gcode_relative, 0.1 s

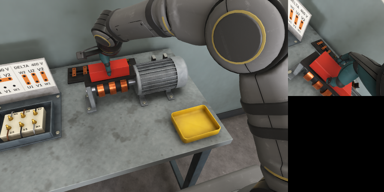R 576 201 948, 0 0 -100, 100 -2 0, 39, tips 13 14 104, 19 65 105, 5 65 105. Base. Camera 42 239 1356, 66 -20 -72, -30 -95 -1

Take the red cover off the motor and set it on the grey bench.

G91 G1 X0.1 Y0.2 Z3.4 A0.0 B0.0 C0.0 S23.8
